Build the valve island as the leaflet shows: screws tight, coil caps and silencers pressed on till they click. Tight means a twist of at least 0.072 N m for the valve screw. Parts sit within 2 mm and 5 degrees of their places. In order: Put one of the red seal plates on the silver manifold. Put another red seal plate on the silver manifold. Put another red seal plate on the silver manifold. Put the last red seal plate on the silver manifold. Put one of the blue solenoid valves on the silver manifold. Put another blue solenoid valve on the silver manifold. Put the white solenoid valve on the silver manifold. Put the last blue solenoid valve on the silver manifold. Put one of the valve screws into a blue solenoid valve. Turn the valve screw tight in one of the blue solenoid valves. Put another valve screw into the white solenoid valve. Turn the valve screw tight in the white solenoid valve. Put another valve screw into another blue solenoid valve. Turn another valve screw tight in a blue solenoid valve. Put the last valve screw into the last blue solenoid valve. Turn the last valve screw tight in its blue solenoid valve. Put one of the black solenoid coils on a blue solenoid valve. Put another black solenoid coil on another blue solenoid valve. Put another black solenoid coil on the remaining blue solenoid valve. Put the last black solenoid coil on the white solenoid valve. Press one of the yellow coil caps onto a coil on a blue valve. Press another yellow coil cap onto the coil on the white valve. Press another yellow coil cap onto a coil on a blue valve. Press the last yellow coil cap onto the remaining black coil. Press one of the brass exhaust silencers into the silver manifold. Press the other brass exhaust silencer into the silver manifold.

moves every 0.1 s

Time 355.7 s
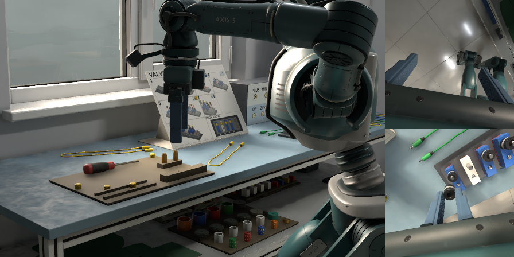C512 R598581780502600501588498547020e628534711 L495556506501600500508500600110e558506466

R527510535
R516510522
R506508511
R501505505
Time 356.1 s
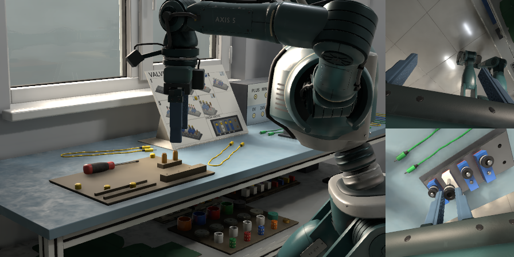C512 R607585790502600502588497547020e620535716 L495556506501600500508500600110e558506466

hold
hold
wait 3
R500501500
R500503500500500501500
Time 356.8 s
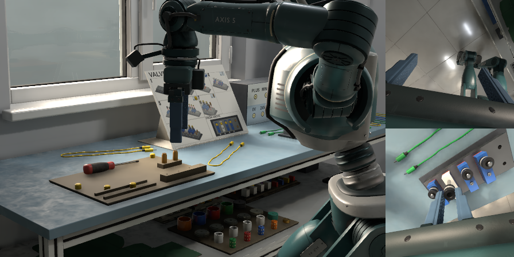C512 R606585791502600502588497547020e620535716 L495556506501600500508500600110e558506466

R499505500
R500506500500501501500
R500505500
R500505499
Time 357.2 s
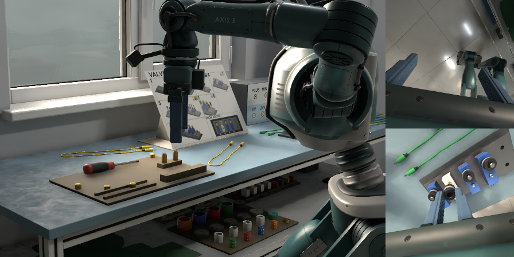C512 R606587791501600502589498546020e620536716 L495556506501600500508500600110e558506466

R500507499
R500506499
R500505499
R500505499
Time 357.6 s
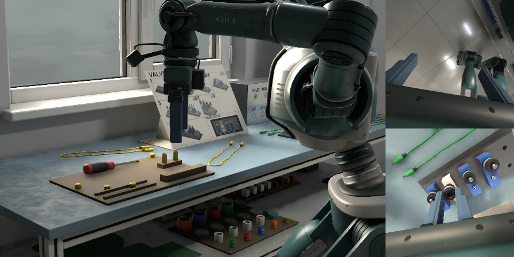C512 R606590791501600502589498546020e621537716 L495556506501600500508500600110e558506466

R500505499
R500505499
R501505499
R501505498
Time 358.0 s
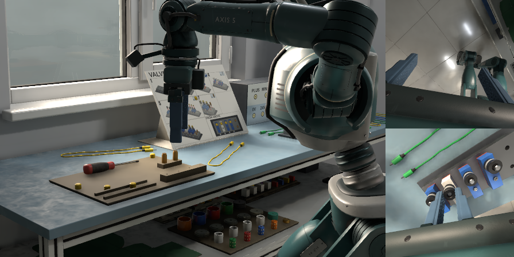C512 R606592791500600502589499546020e620538716 L495556506501600500508500600110e558506466

R500505498
R501506498
R501506498
R501505498
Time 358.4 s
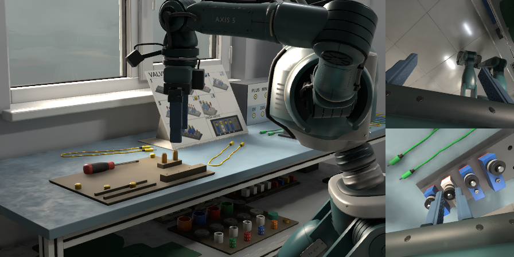C512 R606594791500600503589498547020e621539716 L495556506501600500508500600110e558506466

R500500500500500500500
R500500499
hold
hold
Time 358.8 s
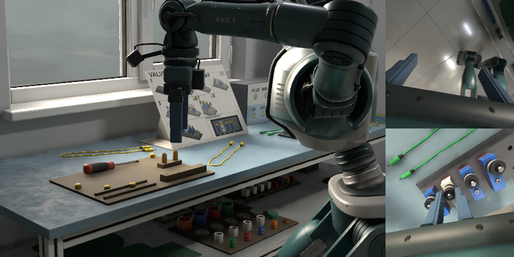C512 R606594791500600503588498547020e621539716 L495556506501600500508500600110e558506466

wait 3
R501498498499500500500
R501496498
R501494498498500499500
R501493498
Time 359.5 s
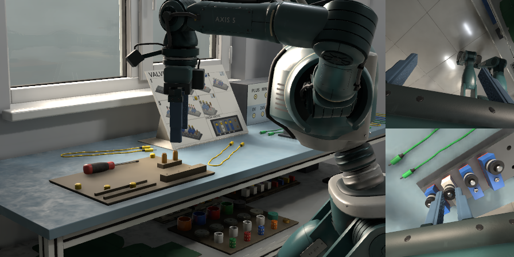C512 R606593791501600502588498547020e620538716 L495556506501600500508500600110e558506467

R501493498
R501493498
R501493498
R501493498498500499500
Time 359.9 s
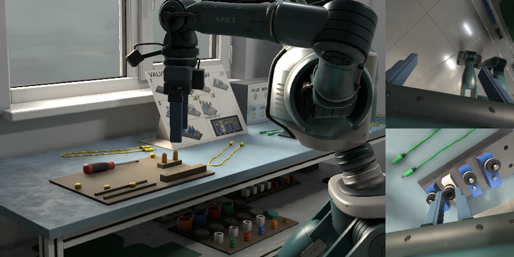C512 R606591791501600502588498547020e620537716 L495556506501600500508500600110e558506466

R501493498
R501493498
R501493498
R501494498
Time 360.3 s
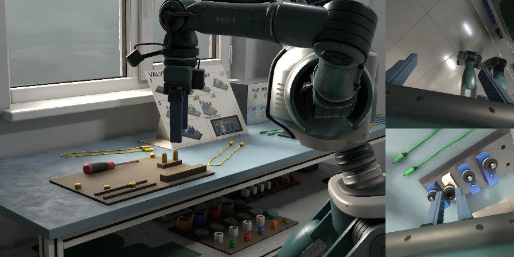C512 R606588791502600501588498547020e619536716 L495556506501600500508500600110e558506466

hold
R501500498498500500500
R501503498
R501505499
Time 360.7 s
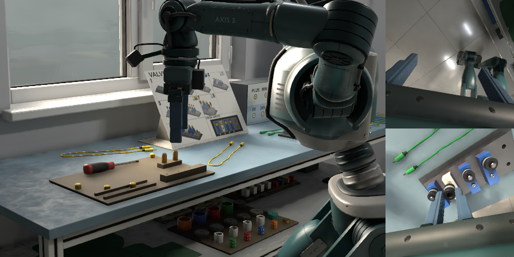C512 R606588791501600500588499547020e619536717 L495556506501600500508500600110e558506466

R500506499
R500506499
R501506499
R501506499
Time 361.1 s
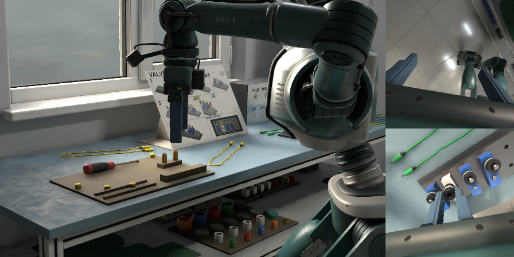C512 R606591791501600500588499547020e619537717 L495556506501600500508500600110e558506466

R500506498
R500506498
R500500500500500500500
R500498499
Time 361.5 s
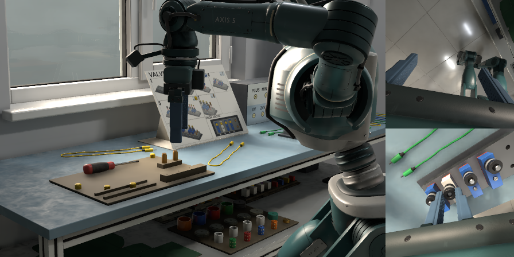C512 R606592791502600500588499547020e619537717 L495556506501600500508500600110e558506466

hold
hold
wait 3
R501497498499500499500
R501495498
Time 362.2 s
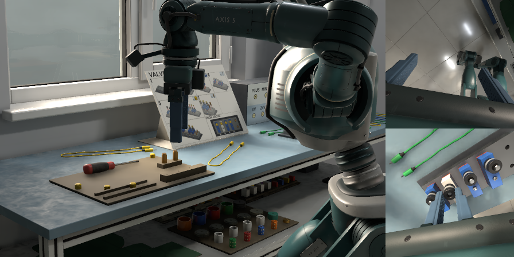C512 R606591791502600500588498547020e619537717 L495556506501600500508500600110e558506466

R501494498499500500500
R501493498
R501493498
R501494498
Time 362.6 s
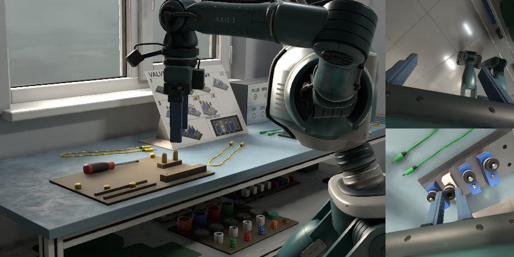C512 R606589791502600500588499547020e619536717 L495556506501600500508500600110e558506466

R501494498
R502494498
R502498498
R501502499499500499500
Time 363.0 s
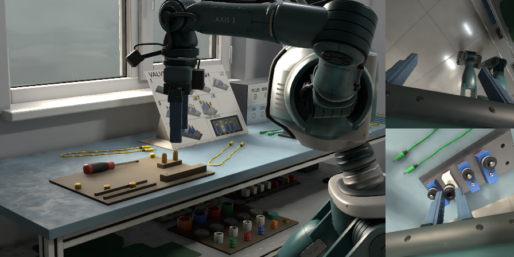C512 R606587790502600500588499547020e619535717 L495556506501600500508500600110e558506466

R501506500
R501508500
R501507499
R501505499
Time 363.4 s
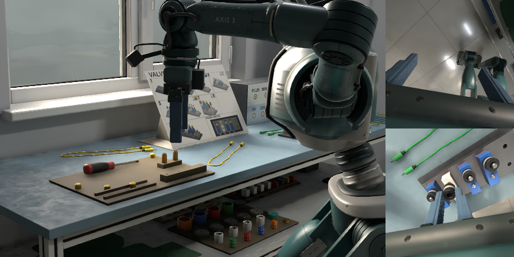C512 R606589791502600499588499547020e619536717 L495556506501600500508500600110e558506466

R501506499
R501508499
R500500500500500500500
R501499500499500500500
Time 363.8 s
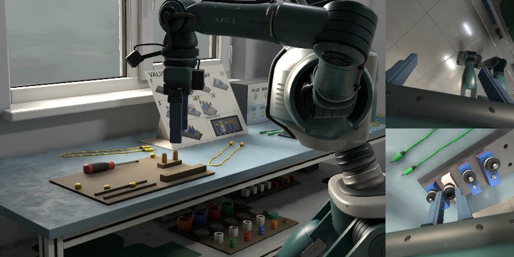C512 R606590791502600500588498547020e619536717 L495557506501600500508500600110e558506466

hold
hold
hold
hold
R501499499
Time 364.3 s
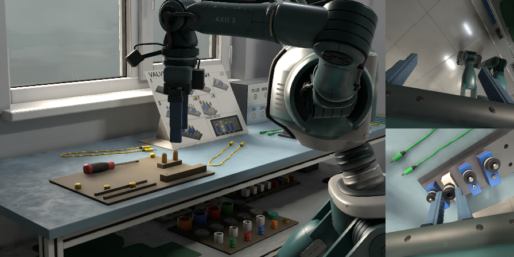C512 R606590791502600499588499547020e618536717 L495556506501600500508500600110e558506466

R501500499497500498500
R501500499494500497500
R501500500493501496500
R501501499493501497500
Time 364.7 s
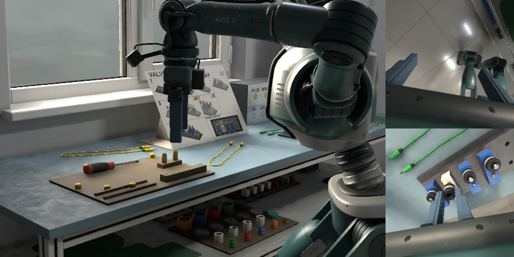C512 R606590791506599491588499547020e612536720 L495556506501600500508500600110e558506467

R501503499496500498500
R501504499
R501505499499500499500
R501505499
